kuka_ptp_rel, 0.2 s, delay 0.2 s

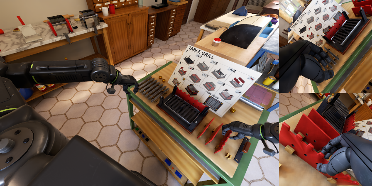R joints 73 54 -99 80 120 -43 -65, 530 -246 67, 0 0 -100, 32 95 -1, 18, tips 13 24 104, 20 55 105, 5 55 105, -8 34 56, -18 33 50. L joints 88 87 -99 131 72 -40 15, 431 258 215, 8 -6 -99, -82 57 -10, 16, tips 13 -25 104, 20 -53 105, 5 -54 105, -8 -34 55, -18 -33 50. Torso joints 731. Base. Head 29 49. Camera 121 39 639, 57 32 -75, 49 -87 0

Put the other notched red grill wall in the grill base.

R: GRIP(5.3)
R: SET_thumb({thumb_x 0.1, thumb_y 2.5, thumb_z 0.0})
R: SET_index({index_x 0.0, index_y -3.2, index_z 0.1})
R: SET_middle({middle_x -0.1, middle_y -2.4, middle_z 0.1})
L: GRIP(16.4)
